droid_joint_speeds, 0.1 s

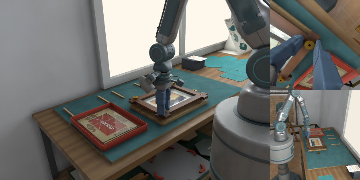R joints -34 25 138 11 18 -10, 319 213 73, -3 5 -100, -55 84 6, 32. Torso joints 227. Base. Camera -416 672 557, 83 -39 -40, -45 -89 -6

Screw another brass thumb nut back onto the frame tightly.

[0.04, 0.01, 0.01, -0.11, 0.11, -2.13, 0.65, 0.000, 0.000, 0.000, 0.00]
